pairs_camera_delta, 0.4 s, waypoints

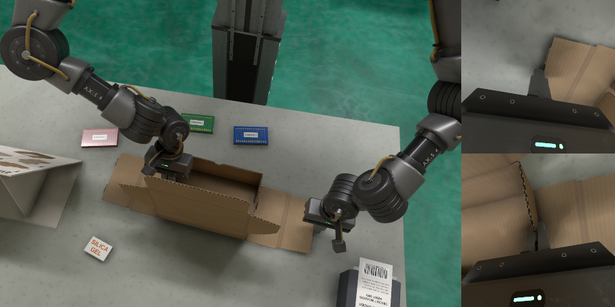R -166 95 973, -12 76 64, -97 -23 8, 3. L 224 192 941, -8 50 86, -97 -25 5, 0. Base. Camera 943, 3 -43 -90

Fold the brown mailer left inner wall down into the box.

R: position x=+0 y=+4 z=+11 rotation rx=-0.9 ry=+0.2 rz=+0.0 grip=-3 | L: position x=-23 y=-23 z=-28 rotation rx=+1.6 ry=-9.9 rz=+4.7 | base forward=+0 left=+0 turn_left=+0.0
